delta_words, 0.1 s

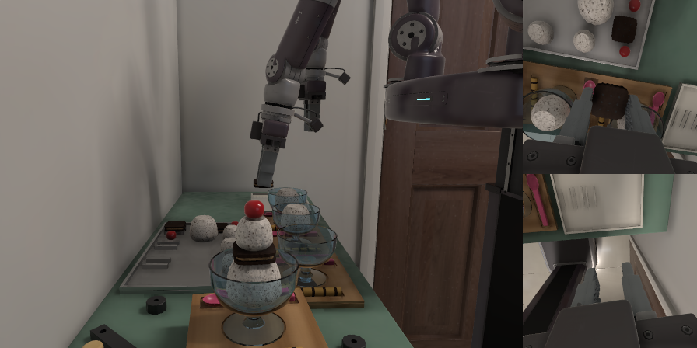R 139 52 1040, 0 100 0, -14 0 99, 30. L 7 148 772, -18 98 -1, -4 0 100, 42. Base. Camera 272, 0 18 98, 100 -1 0

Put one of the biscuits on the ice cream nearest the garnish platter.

R right 0 tipaway 0 L right 42 up 7 away 42 tipaway 0 close 2 B500500500
